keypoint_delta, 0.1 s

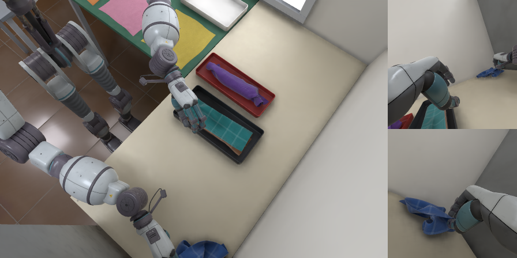R -60 992 -112, 34 75 -57, 38 -66 -64, 9, tips 22 45 152, 29 72 154, 6 75 154. L -9 912 348, 23 74 -63, -57 63 53, 45, tips 21 -25 153, 30 -90 155, 6 -91 155. Base. Camera 1047, 0 94 34, 100 0 0

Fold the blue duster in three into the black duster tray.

R499502501502496498499502503t500503500i500499500m500499501 L500500500497503502503497498t500500500i500500500m500500500 B500500500
